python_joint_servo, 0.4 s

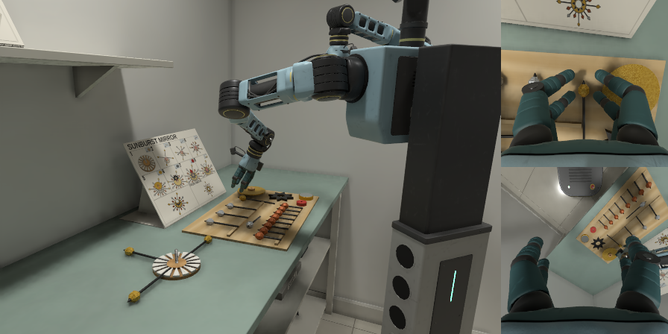R joints 114 10 -77 99 116 -102 5, 322 40 443, 0 0 -100, 0 100 0, 112, tips 19 -66 131, 19 66 131, -19 66 131, -19 -66 131. L joints 76 44 -106 87 -125 69 18, 543 299 70, 25 31 -92, 78 -63 0, 27, tips 19 22 131, 19 -21 131, -19 -22 131, -19 22 131. Torso joints 763. Base. Camera -693 732 464, 91 -35 -24, -36 -93 1
right.servo_j([1.984, 0.176, -1.338, 1.734, 2.032, -1.785, 0.087])
right.gripper.move(0.112)
right.move_thumb(0.019, -0.066, 0.131)
right.move_index(0.019, 0.066, 0.131)
right.move_middle(-0.019, 0.066, 0.131)
right.move_ring(-0.019, -0.066, 0.131)
left.servo_j([1.322, 0.766, -1.849, 1.512, -2.184, 1.209, 0.314])
left.gripper.move(0.027)
left.move_thumb(0.019, 0.022, 0.131)
left.move_index(0.019, -0.021, 0.131)
left.move_middle(-0.019, -0.022, 0.131)
left.move_ring(-0.019, 0.022, 0.131)
torso.move(0.763)
base.move(0.000, 0.000, 0.000)

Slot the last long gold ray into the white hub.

left.servo_j([1.254, 0.716, -1.861, 1.414, -2.213, 1.139, 0.326])
left.gripper.move(0.021)
left.move_thumb(0.019, 0.017, 0.131)
left.move_index(0.019, -0.017, 0.131)
left.move_middle(-0.019, -0.017, 0.131)
left.move_ring(-0.019, 0.017, 0.131)
